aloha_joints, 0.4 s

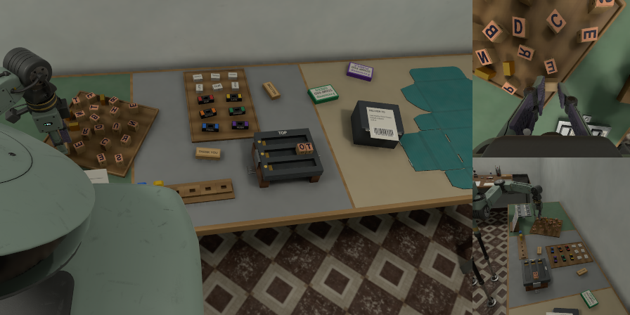R joints -76 98 81 115 -101 -95 36, 641 130 49, 0 0 -100, -97 -23 0, 23. Torso joints 608. Base. Camera -33 -188 865, 59 -12 -80, -11 -99 7
[-1.326, 1.703, 1.415, 2.015, -1.759, -1.653, 0.627, 0.19, 0.608, 0.000, 0.000, 0.000]

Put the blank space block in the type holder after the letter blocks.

[-1.232, 1.827, 1.288, 1.993, -1.934, -1.723, 0.533, 0.16, 0.607, 0.000, 0.000, 0.000]
